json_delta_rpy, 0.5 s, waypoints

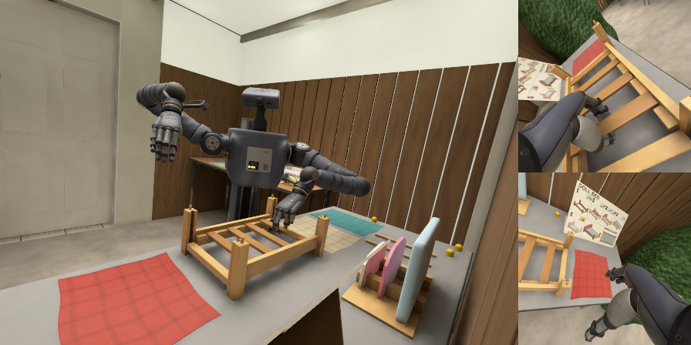R 443 -360 293, 0 0 -100, 100 0 0, 96, tips 15 -12 123, 21 106 124, 4 106 125, -13 107 122, -28 104 102. L 443 32 65, 1 0 -100, -51 86 0, 25, tips 15 -26 125, 25 -66 125, 6 -66 124, -10 -43 56, -22 -42 51. Base. Camera 1195 -282 390, -95 26 -16, 24 96 13

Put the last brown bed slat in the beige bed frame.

{"right": {"position": {"x": -0.1, "y": 0.0, "z": -0.1}}, "left": {"position": {"x": 0.0, "y": 0.0, "z": -4.1}, "grip": 0.32, "thumb": {"thumb_x": -0.1, "thumb_y": 3.3, "thumb_z": 0.2}, "index": {"index_x": 0.1, "index_y": -3.0, "index_z": 0.3}, "middle": {"middle_x": 0.2, "middle_y": -3.1, "middle_z": 0.4}, "ring": {"ring_x": -0.1, "ring_y": -0.2, "ring_z": -0.2}, "little": {"little_x": 0.6, "little_y": 0.5, "little_z": 0.3}}}
